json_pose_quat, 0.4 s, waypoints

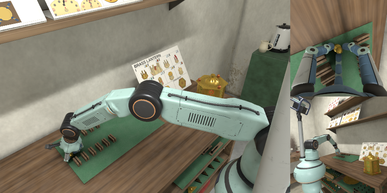R 670 381 834, 40 9 -91, 65 -73 21, 26, tips 0 -22 147, 17 10 147, -18 10 147. Base. Camera -62 533 1587, 61 -55 -57, -69 -72 -5
{"arm": {"position": [0.670, 0.381, 0.834], "rotation": [0.033, 0.907, 0.366, 0.207], "gripper": 0.026, "thumb": [0.000, -0.022, 0.147], "index": [0.017, 0.010, 0.147], "middle": [-0.018, 0.010, 0.147]}, "base": [0.000, 0.000, 0.000]}

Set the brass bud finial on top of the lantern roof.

{"arm": {"gripper": 0.014, "thumb": [0.000, -0.014, 0.147], "index": [0.016, 0.009, 0.146], "middle": [-0.012, 0.007, 0.147]}}
